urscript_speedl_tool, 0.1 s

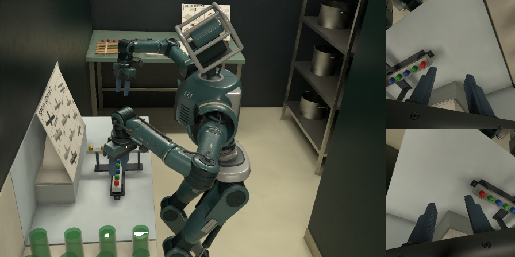R -280 827 1741, -10 99 -12, 76 0 -65, 44. L -202 826 1133, -13 99 10, -59 1 -81, 44. Base. Camera 1043, 3 50 87, 100 -6 0

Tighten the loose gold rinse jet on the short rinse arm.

speedl(in_tool([0.000, 0.000, 0.000, 0.00, 0.00, 0.00]), a=5) # right
rq_move(153) # right
speedl(in_tool([0.003, 0.012, 0.003, 0.04, 0.04, -0.03]), a=5) # left
rq_move(153) # left
set_base([0.000, 0.000, 0.00])
